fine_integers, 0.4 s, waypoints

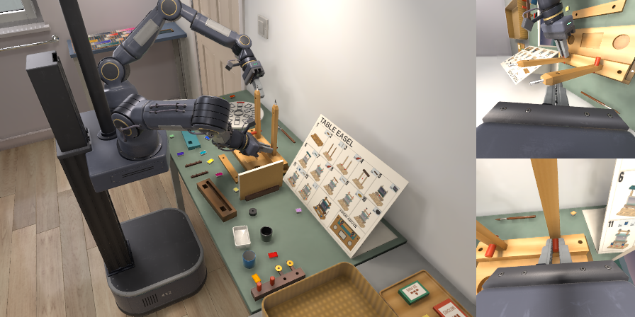R 522 -277 80, 84 0 -54, 0 -100 0, 12. L 561 -136 242, 0 -76 -64, 0 64 -76, 2. Base. Camera -22 -1257 911, 31 73 -62, 91 -41 -4
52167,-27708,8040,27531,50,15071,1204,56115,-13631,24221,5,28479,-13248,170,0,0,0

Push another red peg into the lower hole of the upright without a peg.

52214,-27732,8015,27482,88,15123,2505,56121,-13619,24203,12,28483,-13257,585,35,2,7
